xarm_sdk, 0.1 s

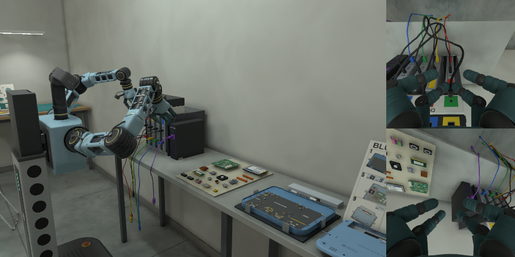R 434 -336 1016, 49 18 -85, -34 94 0, 36, tips 19 -26 111, 19 26 111, -19 18 131, -19 -18 131. L 486 91 1010, 27 0 -96, 1 100 1, 37, tips 19 27 111, 19 -26 111, -19 -9 129, -19 9 129. Base. Camera -317 -1495 1324, 60 77 -24, 79 -62 -1
right.set_servo_cartesian([434.1, -335.9, 1015.6, 179.8, 31.6, -160.1])
right.set_gripper_position(277)
right.move_thumb(18.6, -26.2, 110.6)
right.move_index(18.6, 26.4, 110.7)
right.move_middle(-18.6, 18.2, 131.2)
right.move_ring(-18.6, -18.0, 130.8)
left.set_servo_cartesian([486.4, 90.7, 1009.9, 179.7, 15.4, 179.2])
left.set_gripper_position(279)
left.move_thumb(18.6, 26.6, 111.1)
left.move_index(18.6, -26.3, 110.9)
left.move_middle(-18.6, -8.7, 129.0)
left.move_ring(-18.6, 8.7, 128.8)
base.move(0.0, 0.0, 0.0)

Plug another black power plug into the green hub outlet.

right.set_servo_cartesian([434.0, -335.8, 1015.6, 179.8, 31.6, -160.1])
right.set_gripper_position(278)
right.move_thumb(18.5, -26.3, 110.6)
right.move_index(18.6, 26.6, 110.8)
right.move_middle(-18.6, 18.6, 130.6)
right.move_ring(-18.6, -18.6, 130.5)
left.set_servo_cartesian([488.1, 91.2, 1010.3, 179.8, 15.7, 179.5])
left.set_gripper_position(283)
left.move_thumb(18.6, 26.7, 111.2)
left.move_index(18.6, -26.8, 111.4)
left.move_middle(-18.6, 10.4, 118.9)
left.move_ring(-18.6, -9.8, 118.3)
base.move(0.1, 0.0, 0.0)
